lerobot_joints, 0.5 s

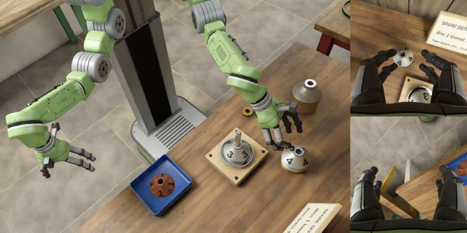R joints 59 -14 74 54 117 152 4, 299 -555 158, 0 0 -100, 59 81 0, 126, tips 18 -74 147, 18 74 147, -18 74 147, -18 -74 147. L joints -27 25 44 30 129 82 -67, 726 -4 169, 61 18 -77, 28 -96 0, 52, tips 19 34 147, 18 -34 147, -18 -34 147, -18 34 147. Torso joints 768. Base. Camera 889 -471 943, -50 29 -81, 66 74 -14
{"right_j1.pos": 58.7, "right_j2.pos": -13.6, "right_j3.pos": 73.8, "right_j4.pos": 53.9, "right_j5.pos": 116.8, "right_j6.pos": 151.7, "right_j7.pos": 4.1, "right_grip.pos": 100, "right_thumb_x.pos": 18.4, "right_thumb_y.pos": -73.9, "right_thumb_z.pos": 146.7, "right_index_x.pos": 18.4, "right_index_y.pos": 73.7, "right_index_z.pos": 146.7, "right_middle_x.pos": -18.4, "right_middle_y.pos": 73.7, "right_middle_z.pos": 146.7, "right_ring_x.pos": -18.4, "right_ring_y.pos": -73.7, "right_ring_z.pos": 146.7, "left_j1.pos": -26.6, "left_j2.pos": 24.8, "left_j3.pos": 43.9, "left_j4.pos": 29.7, "left_j5.pos": 128.7, "left_j6.pos": 82.1, "left_j7.pos": -67.3, "left_grip.pos": 41, "left_thumb_x.pos": 18.6, "left_thumb_y.pos": 34.0, "left_thumb_z.pos": 146.7, "left_index_x.pos": 18.4, "left_index_y.pos": -33.9, "left_index_z.pos": 146.6, "left_middle_x.pos": -18.4, "left_middle_y.pos": -34.0, "left_middle_z.pos": 146.8, "left_ring_x.pos": -18.4, "left_ring_y.pos": 33.8, "left_ring_z.pos": 147.0, "t1.pos": 768.1, "forward.pos": 0.0, "left.pos": 0.0, "turn_left.pos": 0.0}

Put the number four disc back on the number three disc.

{"right_j1.pos": 58.8, "right_j2.pos": -13.6, "right_j3.pos": 73.8, "right_j4.pos": 53.9, "right_j5.pos": 116.8, "right_j6.pos": 151.7, "right_j7.pos": 4.0, "right_grip.pos": 100, "right_thumb_x.pos": 18.4, "right_thumb_y.pos": -73.8, "right_thumb_z.pos": 146.7, "right_index_x.pos": 18.4, "right_index_y.pos": 73.6, "right_index_z.pos": 146.7, "right_middle_x.pos": -18.4, "right_middle_y.pos": 73.6, "right_middle_z.pos": 146.7, "right_ring_x.pos": -18.4, "right_ring_y.pos": -73.6, "right_ring_z.pos": 146.7, "left_j1.pos": -21.1, "left_j2.pos": 34.3, "left_j3.pos": 29.8, "left_j4.pos": 24.6, "left_j5.pos": 135.7, "left_j6.pos": 66.5, "left_j7.pos": -64.7, "left_grip.pos": 41, "left_thumb_x.pos": 18.6, "left_thumb_y.pos": 34.4, "left_thumb_z.pos": 146.7, "left_index_x.pos": 18.4, "left_index_y.pos": -33.9, "left_index_z.pos": 146.5, "left_middle_x.pos": -18.4, "left_middle_y.pos": -33.9, "left_middle_z.pos": 146.9, "left_ring_x.pos": -18.4, "left_ring_y.pos": 33.3, "left_ring_z.pos": 146.6, "t1.pos": 768.1, "forward.pos": 0.0, "left.pos": 0.0, "turn_left.pos": 0.0}
